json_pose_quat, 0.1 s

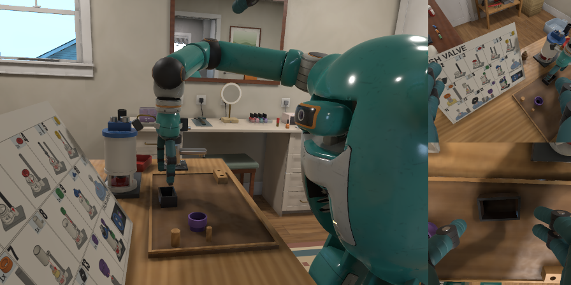R 467 -114 89, 0 0 -100, 9 -100 0, 78, tips 0 -48 145, 12 47 146, -12 47 147. L 425 231 426, 70 -45 -56, -57 -82 -4, 126, tips 0 75 145, 12 -74 147, -12 -74 147. Base. Camera 495 589 333, -19 -95 -23, -98 18 5
{"right": {"position": [0.467, -0.114, 0.089], "rotation": [0.002, 0.999, 0.045, -0.001], "gripper": 0.078, "thumb": [0.000, -0.048, 0.145], "index": [0.012, 0.047, 0.146], "middle": [-0.012, 0.047, 0.147]}, "left": {"position": [0.425, 0.231, 0.426], "rotation": [0.121, 0.840, -0.272, 0.454], "gripper": 0.126, "thumb": [0.000, 0.075, 0.145], "index": [0.012, -0.074, 0.147], "middle": [-0.012, -0.074, 0.147]}, "base": [0.000, 0.000, 0.000]}

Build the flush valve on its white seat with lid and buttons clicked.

{"right": {"position": [0.467, -0.114, 0.080], "rotation": [0.002, 0.999, 0.046, 0.000], "thumb": [0.000, -0.049, 0.145]}, "left": {"position": [0.425, 0.231, 0.425]}}
